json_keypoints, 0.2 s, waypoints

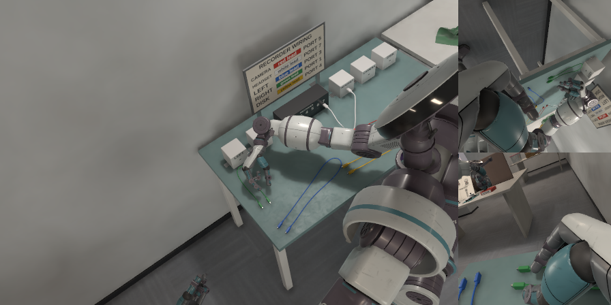R 601 -67 52, -65 44 -62, 55 83 1, 11, tips 22 36 153, 23 80 155, 8 54 93. L 538 433 215, -4 -91 41, -3 41 91, 11, tips 21 -36 153, 23 -80 155, 9 -54 93. Base. Camera -31 666 1560, 45 -43 -79, -83 -52 -19
{"right": {"points": [679.1, -119.3, 126.1, 592.3, -79.4, 51.9, 609.2, -53.9, 52.2], "thumb": [21.6, 35.8, 153.3], "index": [23.4, 79.6, 154.9], "middle": [8.3, 54.0, 93.2]}, "left": {"points": [542.3, 542.2, 165.7, 537.6, 439.2, 229.2, 538.4, 426.4, 200.9], "thumb": [21.0, -35.6, 153.5], "index": [23.3, -80.0, 155.1], "middle": [8.8, -54.1, 92.7]}, "base": [0.0, 0.0, 0.000]}

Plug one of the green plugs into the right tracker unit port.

{"right": {"points": [660.3, -103.1, 113.3, 573.4, -62.5, 39.6, 590.7, -37.0, 39.7], "thumb": [21.7, 35.8, 153.1], "index": [23.3, 79.8, 154.6]}, "left": {"points": [542.1, 542.5, 166.0, 537.5, 439.6, 229.3, 538.3, 426.9, 201.3], "thumb": [21.3, -36.1, 153.4], "middle": [8.8, -54.0, 92.4]}, "base": [0.0, 0.1, 0.000]}
